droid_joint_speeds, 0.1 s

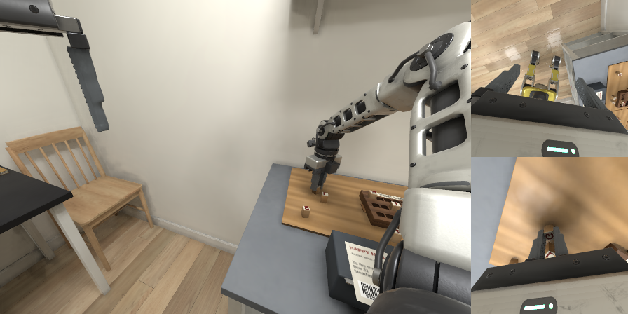R joints -20 129 -32 83 -32 53 -16, 324 -599 39, 0 0 -100, -29 -96 0, 17. L joints 128 10 -76 77 -55 115 -100, 341 5 356, 0 0 -100, 0 -100 0, 110. Torso joints 311. Base. Camera 112 -57 396, 71 -56 -43, -62 -78 0

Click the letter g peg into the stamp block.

[0.03, 0.02, -0.01, 0.00, 0.01, 0.03, 0.00, 0.92, 0.00, 0.00, 0.00, 0.01, 0.00, 0.00, 0.00, 0.00, 0.000, 0.000, 0.000, 0.00]
